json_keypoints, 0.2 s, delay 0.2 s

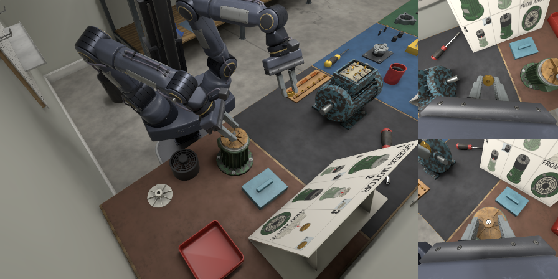R 509 15 165, 36 51 -78, 82 -58 0, 44. L 494 230 225, 53 4 -85, -18 -97 -15, 25. Base. Camera 976 -234 795, -59 21 -78, 43 90 -9
{"right": {"points": [466.0, -46.3, 259.1, 483.0, 33.1, 165.2, 534.9, -3.6, 165.0]}, "left": {"points": [431.4, 226.0, 327.1, 490.4, 208.4, 221.7, 498.5, 252.0, 228.5]}, "base": [0.0, 0.0, 0.000]}

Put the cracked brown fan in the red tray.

{"right": {"points": [466.7, -45.1, 256.9, 499.9, 22.8, 163.0, 519.1, 9.2, 162.9]}, "left": {"points": [431.3, 225.9, 327.3, 491.1, 212.2, 222.5, 497.7, 247.9, 228.0]}}
